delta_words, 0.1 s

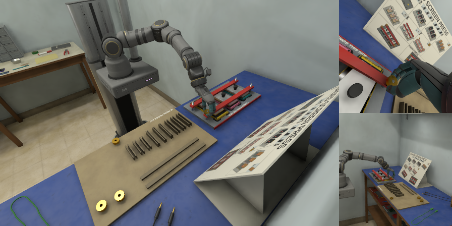R 123 449 526, 0 100 0, 40 0 -91, 21, tips 12 23 104, 20 57 105, 4 56 105. Base. Camera 1288, -6 64 76, 100 9 0

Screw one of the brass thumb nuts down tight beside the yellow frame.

R right 1 away 1 tipaway 0 close 14t502506499i500496499m500497499 B500500500
